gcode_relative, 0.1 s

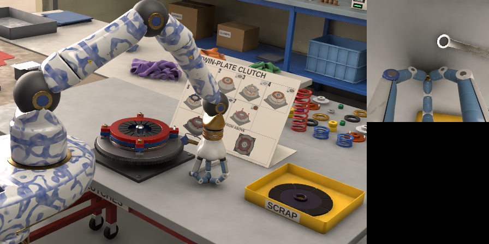R 512 -202 6, 0 1 -100, 95 -30 -1, 8, tips 0 -12 131, 11 6 131, -11 6 131. Base. Camera -734 -1134 822, 71 60 -37, 66 -75 6

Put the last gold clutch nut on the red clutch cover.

G91 G1 X0.7 Y0.1 Z4.4 A0.0 B0.0 C0.0 S0.0
